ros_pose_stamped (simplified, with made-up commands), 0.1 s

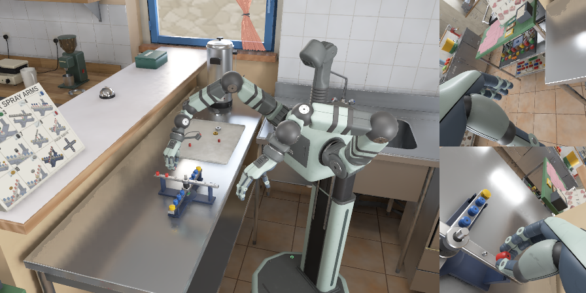R 569 -275 145, 0 0 -100, 82 57 0, 7, tips 13 30 104, 20 49 105, 5 49 105, -9 36 47. L 494 268 354, 0 0 -100, -100 0 0, 81, tips 13 10 103, 18 -89 104, 3 -89 105, -11 -90 102. Base. Camera 975 1039 1005, -38 -79 -49, -90 43 0
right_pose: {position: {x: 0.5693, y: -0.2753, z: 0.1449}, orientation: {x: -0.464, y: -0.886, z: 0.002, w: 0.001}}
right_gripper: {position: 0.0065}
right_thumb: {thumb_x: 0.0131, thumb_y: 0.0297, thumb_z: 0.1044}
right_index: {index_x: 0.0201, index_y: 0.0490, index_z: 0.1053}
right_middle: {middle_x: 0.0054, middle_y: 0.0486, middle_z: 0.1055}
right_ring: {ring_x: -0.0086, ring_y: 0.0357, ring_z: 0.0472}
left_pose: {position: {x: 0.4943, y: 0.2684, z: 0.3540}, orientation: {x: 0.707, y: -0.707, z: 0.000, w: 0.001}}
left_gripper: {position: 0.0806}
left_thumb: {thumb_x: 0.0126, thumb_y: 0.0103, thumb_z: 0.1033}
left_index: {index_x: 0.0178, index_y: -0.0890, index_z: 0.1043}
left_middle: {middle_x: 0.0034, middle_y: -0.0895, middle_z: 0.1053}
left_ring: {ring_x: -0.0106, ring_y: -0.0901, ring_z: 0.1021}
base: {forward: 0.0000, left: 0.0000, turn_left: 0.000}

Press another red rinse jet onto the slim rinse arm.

right_pose: {position: {x: 0.5742, y: -0.2623, z: 0.1383}, orientation: {x: -0.458, y: -0.889, z: 0.000, w: 0.003}}
right_gripper: {position: 0.0000}
right_thumb: {thumb_x: 0.0139, thumb_y: 0.0412, thumb_z: 0.1004}
right_index: {index_x: 0.0189, index_y: 0.0432, index_z: 0.1034}
right_middle: {middle_x: 0.0051, middle_y: 0.0425, middle_z: 0.1026}
left_pose: {position: {x: 0.4940, y: 0.2679, z: 0.3541}, orientation: {x: 0.707, y: -0.707, z: 0.000, w: 0.001}}
